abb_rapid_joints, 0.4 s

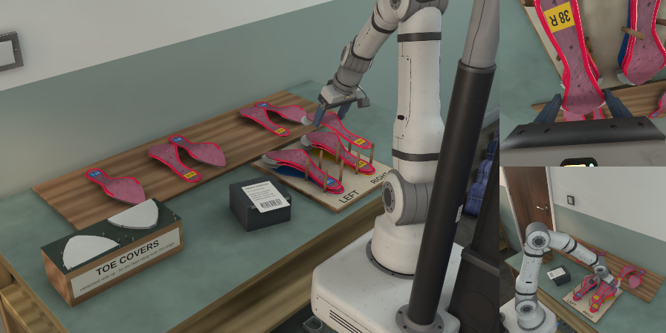R joints 33 13 122 21 27 -41, 488 -238 122, 37 -5 -93, 16 99 1, 80. Torso joints 429. Base. Camera -419 921 833, 63 -59 -51, -68 -73 1
MoveAbsJ [33.3,12.5,122.2,20.7,26.9,-41.3], vmax, fine, tool0;
g_MoveTo 80.1;
Set_torso [429.4];
Set_base [0.0,0.0,0.0];

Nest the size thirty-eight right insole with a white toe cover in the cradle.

MoveAbsJ [33.3,17.7,124.6,28.1,19.9,-49.3], vmax, fine, tool0;
g_MoveTo 79.4;
